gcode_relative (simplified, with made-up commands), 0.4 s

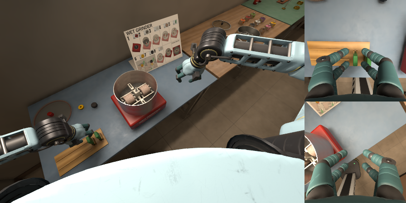R 448 -236 255, 30 0 -95, -16 -99 -5, 34, tips 18 -25 131, 19 25 131, -19 25 131, -19 -25 131. L 305 293 108, 19 9 -98, 44 -90 0, 28, tips 19 22 131, 19 -22 131, -19 -22 131, -19 22 131. Base. Camera 117 -12 677, 48 -9 -87, -19 -98 0

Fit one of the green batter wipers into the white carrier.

T1 G91 G1 X0.0 Y0.0 Z0.0 A0.0 B0.0 C0.0 S34.5
T2 G91 G1 X0.1 Y-0.9 Z-21.7 A0.0 B0.0 C0.0 S20.2
T2 M100 (thumb) 0.0 -4.0 -0.7
T2 M100 (index) 0.0 4.4 -1.5
T2 M100 (middle) 0.0 4.4 -1.5
T2 M100 (ring) 0.0 -5.4 -1.2
